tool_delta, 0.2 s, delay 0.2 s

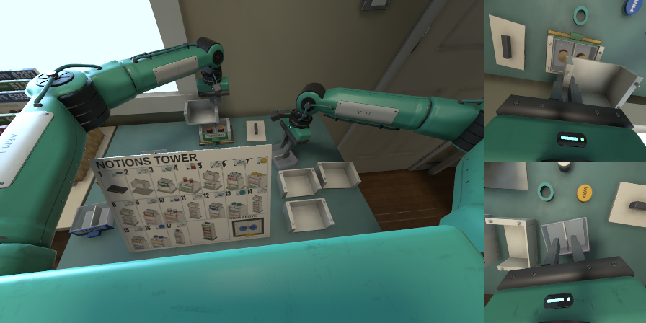R 157 514 429, -19 98 -7, -33 0 94, 23. L -104 458 589, -1 100 0, -99 -1 -11, 12. Base. Head -6 54. Camera 588, 0 81 58, 100 0 0

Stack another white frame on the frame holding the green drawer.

R500500500 L516474504500500500496 B500500500 E500500
